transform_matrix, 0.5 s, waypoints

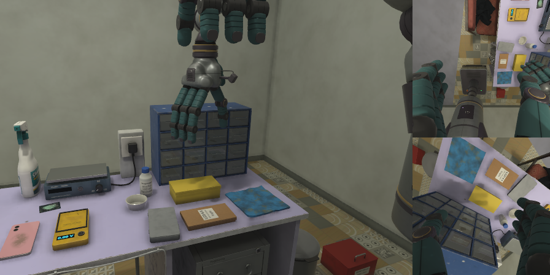R 580 -530 1017, -2 1 -100, 86 50 -1, 194, tips 0 -112 232, 37 110 234, 0 110 234, -37 110 234. L 738 -149 1300, 0 0 -100, 0 -100 0, 202, tips 0 120 232, 37 -117 234, 0 -117 234, -37 -117 234. Camera 925 339 1257, -36 -89 -29, -93 37 3
right matrix: -0.503 0.864 -0.022 0.580 0.864 0.503 0.009 -0.530 0.019 -0.015 -1.000 1.017; gripper: 0.194; thumb: 0.000 -0.112 0.232; index: 0.037 0.110 0.234; middle: 0.000 0.110 0.234; ring: -0.037 0.110 0.234
left matrix: 1.000 -0.001 0.001 0.738 -0.001 -1.000 0.001 -0.149 0.001 -0.001 -1.000 1.300; gripper: 0.202; thumb: 0.000 0.120 0.232; index: 0.037 -0.117 0.234; middle: 0.000 -0.117 0.234; ring: -0.037 -0.117 0.234

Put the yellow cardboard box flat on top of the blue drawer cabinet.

right matrix: -0.001 1.000 -0.007 0.608 1.000 0.001 0.010 -0.534 0.010 -0.007 -1.000 0.830; thumb: 0.000 -0.113 0.232; index: 0.037 0.109 0.235; middle: 0.000 0.109 0.235; ring: -0.037 0.109 0.235
left matrix: 1.000 -0.001 -0.001 0.738 -0.001 -1.000 0.001 -0.149 -0.001 -0.001 -1.000 1.300
